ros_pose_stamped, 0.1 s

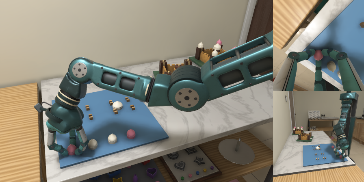R 651 163 24, 0 0 -100, -50 -87 0, 22, tips 0 -20 152, 17 10 152, -17 10 152. Base. Camera 283 528 514, 34 -78 -52, -92 -40 0
pose: {position: {x: 0.6507, y: 0.1632, z: 0.0244}, orientation: {x: -0.966, y: 0.258, z: 0.002, w: 0.001}}
gripper: {position: 0.0224}
thumb: {thumb_x: 0.0000, thumb_y: -0.0198, thumb_z: 0.1523}
index: {index_x: 0.0165, index_y: 0.0095, index_z: 0.1522}
middle: {middle_x: -0.0170, middle_y: 0.0098, middle_z: 0.1523}
base: {forward: 0.0000, left: 0.0000, turn_left: 0.000}

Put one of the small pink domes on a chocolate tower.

pose: {position: {x: 0.6507, y: 0.1628, z: 0.0357}, orientation: {x: -0.966, y: 0.258, z: 0.002, w: 0.002}}
gripper: {position: 0.0078}
thumb: {thumb_x: 0.0000, thumb_y: -0.0132, thumb_z: 0.1494}
index: {index_x: 0.0088, index_y: 0.0055, index_z: 0.1486}
middle: {middle_x: -0.0091, middle_y: 0.0049, middle_z: 0.1486}
